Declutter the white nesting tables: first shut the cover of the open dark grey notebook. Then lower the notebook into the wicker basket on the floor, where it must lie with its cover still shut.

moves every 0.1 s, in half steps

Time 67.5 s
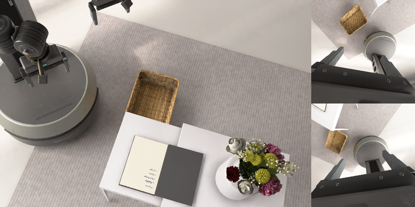C566 R433743376500600500412500453110e358688388 L482732430500600500412500453110e437683488

R502504498 L502502498
L501504494
L506506481498500498500
L513510458495500495500
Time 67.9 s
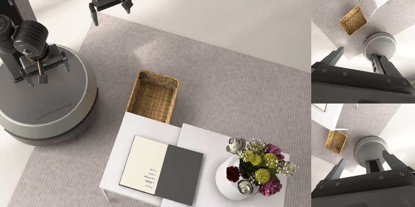C566 R433743376500600500412500453110e358688388 L482732428501600499412501453110e437684487

L525512428493500491500
L534514399491500489500e526516467
L542512370486502486500e536520449
L546508347480502482500e545520438
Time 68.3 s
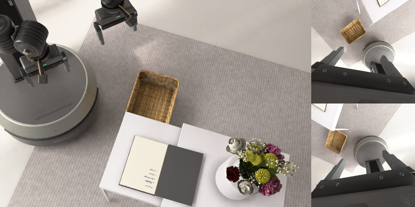C566 R433743376500600500412500453110e358689388 L489734408509599492412505453110e445688478

L549498325475502481500e558516430
L549490309471502479500e569512421
L546480301470502482500
L544470301468504482500e582498413
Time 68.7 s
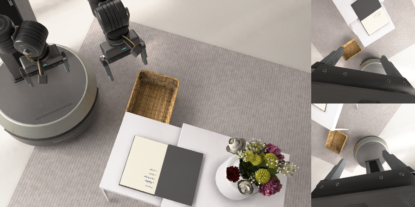C566 R433743376500600500412500453110e358688388 L498731372522594474412508453110e460691459

R502502498 L540458302468504484500e588486411
L536454316468504488500e590476414
L534450331471504492500e587468417
L532450349473504495500e582464426
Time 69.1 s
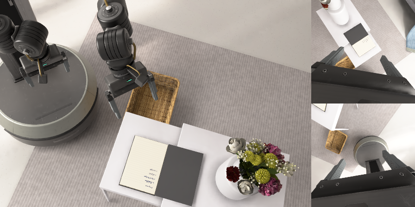C566 R433743376500600500412500453110e358688388 L505721338529585456412506453110e478686438

L531452371477504497500e571460437
L529456392480504498500e564460448
L528462414486504500500e555462459
L522470433488502501500e543468471
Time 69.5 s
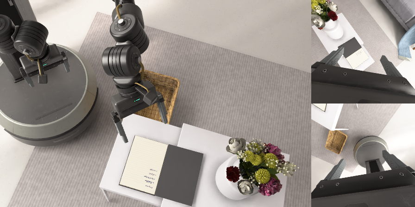C566 R433743376500600500412500453110e358689388 L510712319529579446411502455110e491677423

L518478451e532476484
L512488468496500502500e520488498
L508496483
hold
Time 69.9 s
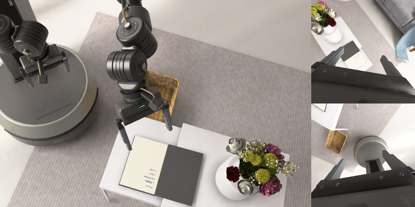C566 R433743376500600500412500453110e358689388 L513710314529578444411500454110e496672418

L501504496498500500500
hold
hold
hold
R502508498 L501508496
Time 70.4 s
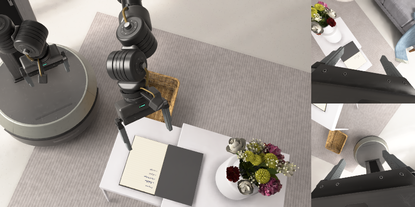C566 R433743376500600500412500453110e358689388 L513709314529577444411500454110e496672418

R502514498e486512502 L501514496e498518518
R501522496e486522502 L501524496e498528518
R501528496e486532502 L501532496e498536518
R501534496e486536502 L501536496e500542518
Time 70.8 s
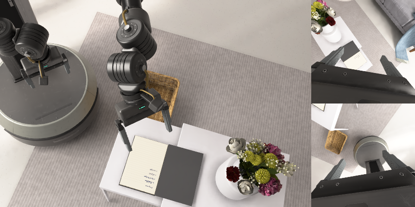C566 R433746376500600500412500453110e358691388 L513713314529578444411500454110e496675418

R502542498e486544502 L501542496e500548518
R502548498e486548502 L500550496e500554518
R502554498e486550502 L500558496e498556518
R502560498e486550502 L501564496e500556520
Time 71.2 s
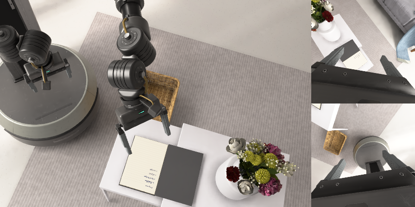C566 R433755376500600500412500453110e358700388 L513721314529577444411500454110e496683418

R502560498e486550502 L501560496e500556520
R502554498e486550502 L501556496e500556518
R501550496e486550502 L502550498e500554518
R501548496e486550502 L500550498e500554518
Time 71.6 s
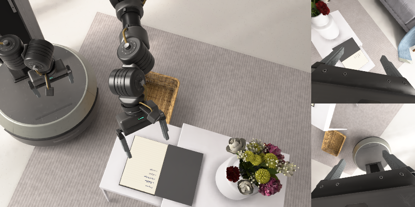C566 R433765376500600500412500453110e358709388 L513731314529578444411500455110e496693418

R502548498e486550502 L502550498e500554518
R502550498e486550502 L500552496e500554516
R502552498e486550502 L501552496e500554516
R502550498e486550502 L501550496e500554516
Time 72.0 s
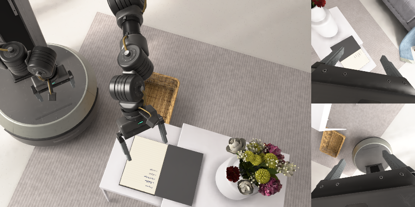C566 R433774376500600500412500453110e358718388 L513740314529578444411500454110e496702419

R502550498e486550502 L501552496e500554516
R502548498e486550502 L500550496e500554516
R500552498e488550501 L500554496e500554516
R502550498e488550501 L502552498e500554516
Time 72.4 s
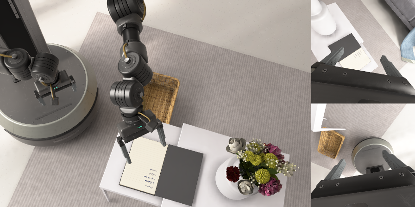C566 R433783376500600500412500453110e358727388 L512749314529577444411500454110e496711419

R502550498e488550501 L502552498e500554516
R502546498e488550501 L502548498e500554516
R502550498e488550501 L501554496e500554516
R501550496e488550499 L501552496e500554514
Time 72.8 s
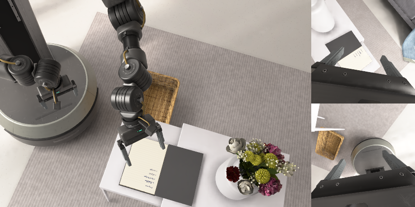C566 R433792376500600500412500453110e358736388 L513758314529577444411500454110e496720419

R502550498e488550499 L500552496e500554514
R500552498e488550501 L500552498e500554516
R500550498e488548501 L500552498e500552516
R501550496e488548499 L502552498e500552516
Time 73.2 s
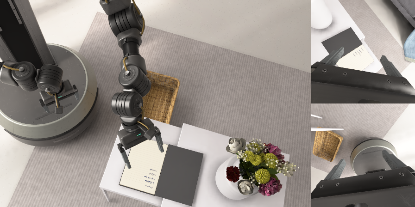C566 R433801376500600500412500453110e358745388 L513768314529578444411500454110e496729419

R502548498e488548501 L501548496e500552514
R502546498e488548501 L502548498e500552514
R502548500e488548501 L500550498e500552514
R502548498e490548499 L500550498e502552514
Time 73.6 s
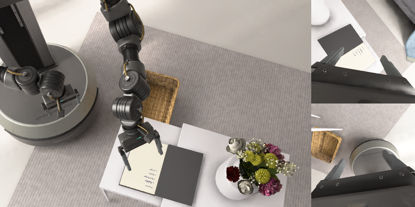C566 R433810376500600500412500453110e358754388 L513776314529578444411500454110e496738419

R502550498e490548499 L501552496e502552514
R502548498e490548499 L501550496e501550512
R502550498e490548499 L502552498e500552514
R500548498e490548499 L500550498e500552514
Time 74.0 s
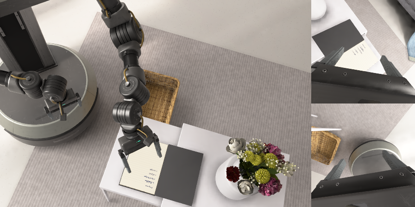C566 R433819376500600500412500453110e358763388 L513785314529578444411500454110e496747419

R500548498e490548499 L502550498e500552514
R500548498e490548499 L500550496e501550512
R502548498e490548499 L501550496e501550512
R502550498e490548499 L502550498e501552512
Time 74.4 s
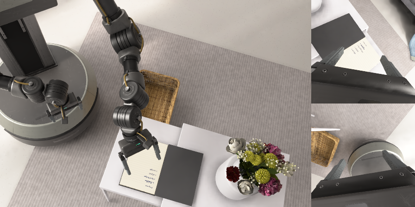C566 R433828376500600500412500453110e358772388 L513794314529578444411500454110e496755419

R502550500e490550499 L502550498e499552512
R502550498e490550499 L500552498e499552512
R502548498e490548499 L500550498e499552512
R502544498e490548499 L500546498e499552512
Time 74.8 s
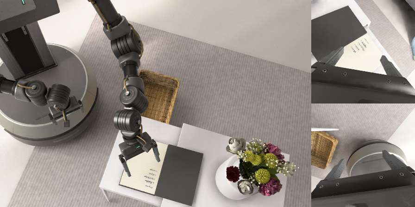C566 R433837376500600500412500453110e358781389 L513803314529578444411500454110e496765419

R500538498e490548499 L502540498e499552510
R500532498e490542499 L500534498e499544510
R500524498e492528499 L502526498e499530510
R502516500e492514499 L500516498e501516510
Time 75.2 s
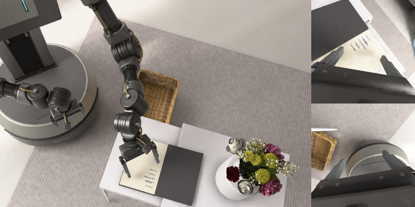C566 R433842375500600500412500453110e358788389 L513809314529578444411500454110e496772419

Le501508510
hold
hold
L501510496
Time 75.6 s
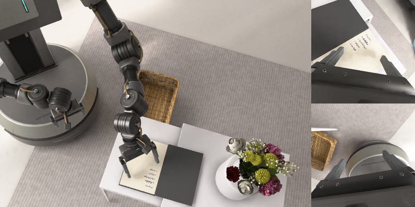C566 R433843376500600500412500453110e358789389 L513809314529578444411500454110e496773419

L501520496
L502530498
L500530500
L502524504
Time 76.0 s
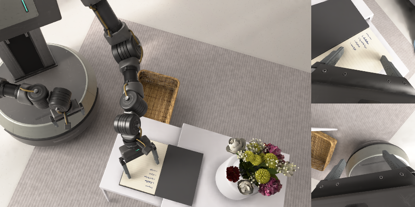C566 R433843376500600500412500453110e358789389 L513812314529577443411500454110e496772419

L505524524
L510522545
R502504498 L514522563504502501500
L517520568
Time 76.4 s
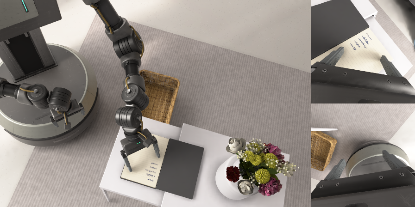C566 R433843376500600500412500453110e358789389 L514812322529576442411500455110e498774426

L515520571
L515520571504502501500
L515520571
L517518570
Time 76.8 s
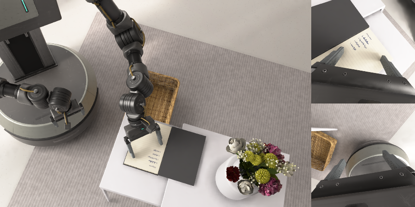C566 R433843376500600500412500453110e358789389 L517812335528576442410500456110e498777438

L515518571
L514518569504502501500
L514518563
L512518551
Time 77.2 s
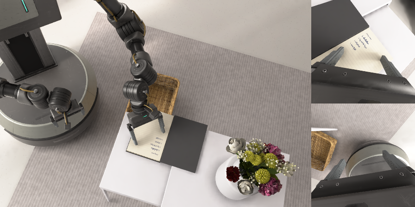C566 R433843376500600500412500453110e358789389 L519812347527577442410500457110e499778450

L508518529
hold
hold
L504486501502500502500
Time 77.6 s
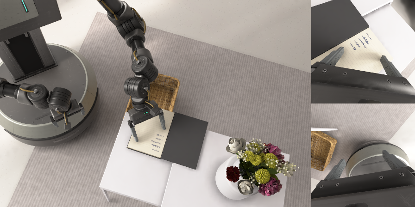C566 R433843376500600500412500453110e358789389 L520812349527577442409500458110e499778453

L511466509500500502492
L543452521491502505500
L573462537483504510482
L601474548478506515500
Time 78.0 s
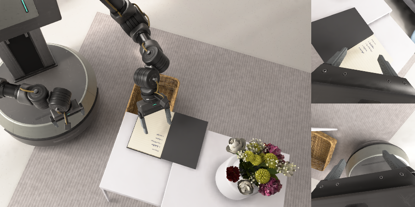C566 R433843376500600500412500453110e358789389 L529803355523573436409493459092e502776456

L611486551474506517489
L613492553474506517500
L613494555472508518491
L613500553466508520500
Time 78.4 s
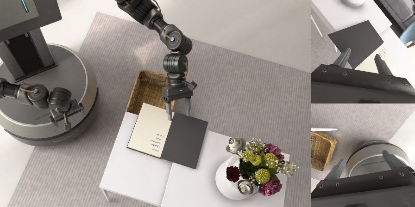C566 R433843376500600500412500453110e358789389 L551801365511563423409475467072e510769467

L607512551463510525497
L577530537457510529500
L549544522454512532500e532470484
L522554511455510530500e534474464
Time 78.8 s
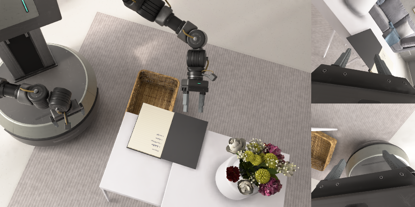C566 R433843376500600500412500453110e358789389 L564806372494538408415450485069e517763466

L515548506464506523500e534470451
L506534501480502515500e520484465
hold
hold
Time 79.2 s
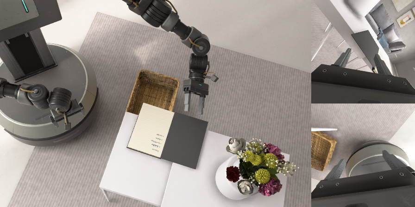C566 R433843376500600500412500453110e358789389 L565811373490526404419442493069e523758457

hold
hold
L506508497
L505508495500500500495
L503510477
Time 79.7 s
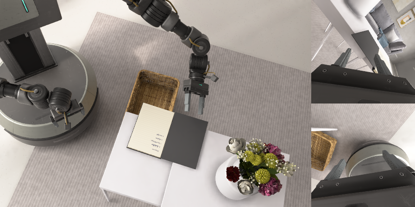C566 R433843376500600500412500453110e358789389 L565811373490526404419442493067e523758457

L499514456500502500484
L497510446497504492500
L500498450496506480489
L498470468491510459500
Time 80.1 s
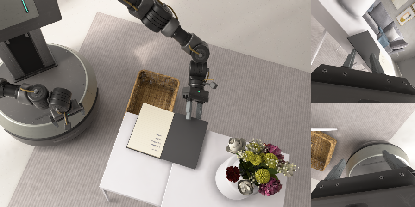C566 R433843376500600500412500453110e358789389 L564810364489525404414449496042e523757450

L496442486484516437495
L482426504480518422500
L467424512480518418495
L444432519480516416500
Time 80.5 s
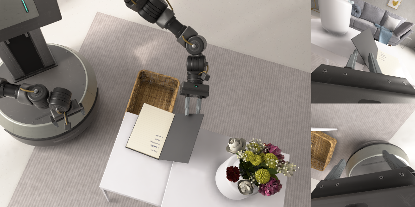C566 R433843376500600500412500453110e358789389 L559796365489519402401498510032e520761464

L430438523479516414496
L417458526480514416500
L409476527480512418497
L405502530480510420500
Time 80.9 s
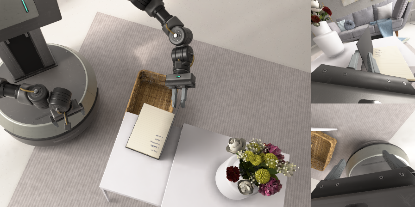C566 R433843376500600500412500453110e358789389 L543788370489512401417553516025e511764482

L407520530480510422497
L411540527480508422500
L418556524481506424500
L434568520481504428500
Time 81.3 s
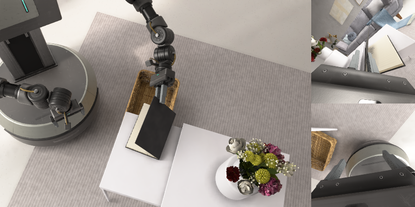C566 R433843376500600500412500453110e358789389 L526795375489505401455589510022e501766492

L450576516484504431496
L465570514487502441500
L478558515488500453500
L491538527493500473500
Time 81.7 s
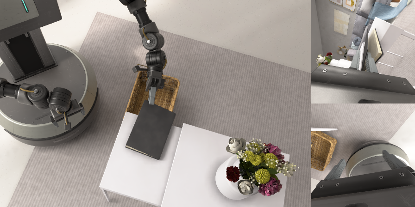C566 R433843376500600500412500453110e358789389 L520807379489500401491600501018e497769492

L503520540497500488512
L524518535501500494500
L542528517499500492523
L552538500499500492500
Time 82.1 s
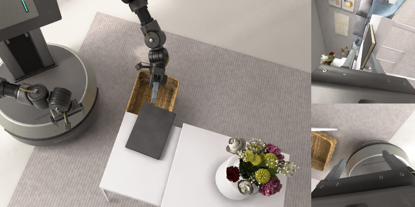C566 R433843376500600500412500453110e358789389 L525811384489499401497600500041e498768493

L551538492499500492500
L535524492501500494500
hold
L504506498
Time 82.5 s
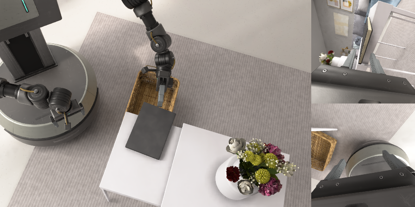C566 R433843376500600500412500453110e358789389 L530814383489500401500600500041e502769487

hold
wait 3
L502508498
L501510496
hold
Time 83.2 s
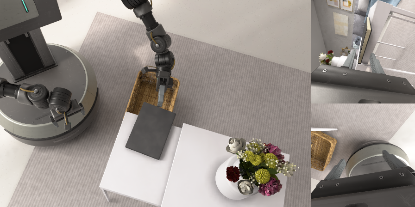C566 R433843376500600500412500453110e358789389 L530815383489500401500600500041e502769486

hold
hold
L498502482500502500497
L496502464500504500496
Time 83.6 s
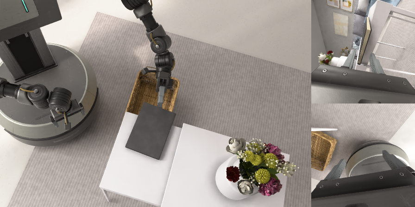C566 R433843376500600500412500453110e358789389 L530815381488500401500600500037e502769486

L494502450500504500500
L496502448500504500500
L496502450
L496502454500504500500
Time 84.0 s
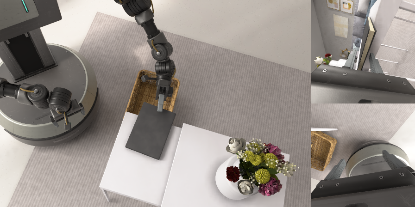C566 R433843376500600500412500453110e358789389 L529814372486500401500600500037e504771478

L496504470
hold
hold
L502504500500500500462
hold
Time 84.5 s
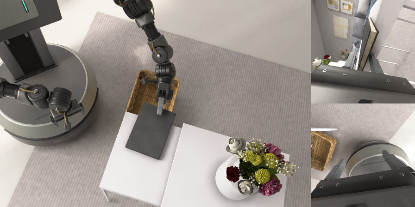C566 R433843376500600500412500453110e358789389 L529814369485500401500600499037e505771475

hold
hold
hold
hold
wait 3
